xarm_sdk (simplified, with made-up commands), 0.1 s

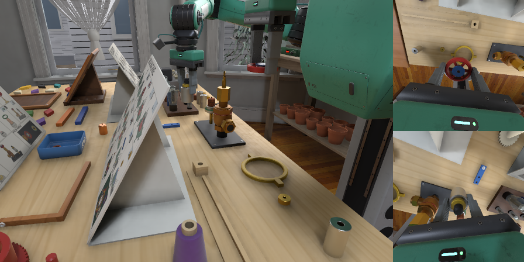R 481 -199 154, -1 0 -100, 53 -85 -1, 41. L 382 118 271, -1 0 -100, 0 -100 0, 59. Base. Camera 607 578 344, -18 -90 -40, -98 20 0
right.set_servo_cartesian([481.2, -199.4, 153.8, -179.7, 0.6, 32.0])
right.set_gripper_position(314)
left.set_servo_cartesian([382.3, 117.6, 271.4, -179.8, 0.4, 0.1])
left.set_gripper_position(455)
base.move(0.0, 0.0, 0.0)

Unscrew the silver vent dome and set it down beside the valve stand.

right.set_servo_cartesian([490.5, -195.5, 108.2, -179.7, 0.5, 28.0])
right.set_gripper_position(236)
left.set_servo_cartesian([382.1, 117.5, 271.7, -179.8, 0.3, 0.1])
left.set_gripper_position(378)
base.move(0.0, 0.1, 0.0)
